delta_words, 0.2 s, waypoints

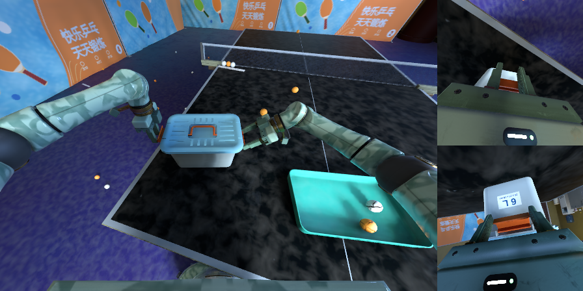R 104 439 404, -82 58 -1, 1 0 -100, 75. L -247 416 397, 0 100 0, -2 0 100, 32. Base. Head 0 50. Camera 1300, 0 77 64, 100 0 0

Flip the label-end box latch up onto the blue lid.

R right 4 up 4 tipright 9 close 6 L left 1 tipaway 0 B500501500
